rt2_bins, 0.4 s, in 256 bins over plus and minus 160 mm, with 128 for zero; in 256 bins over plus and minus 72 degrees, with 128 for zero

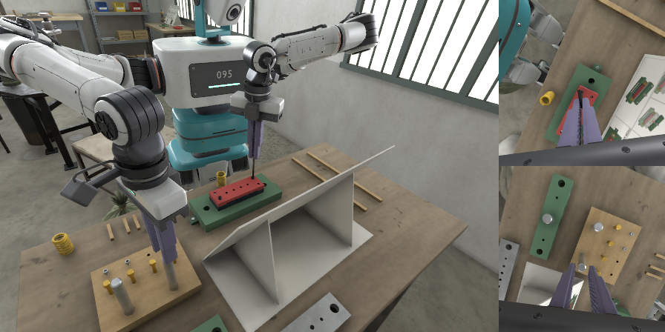R 537 -277 148, 0 0 -100, -94 -34 0, 25. L 320 18 153, 0 0 -100, 75 66 0, 4. Base. Camera 854 -282 539, -72 39 -58, 45 89 4

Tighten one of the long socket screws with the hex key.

0 128 128 128 128 128 128 206 128 129 128 128 129 218 255 128 128 128
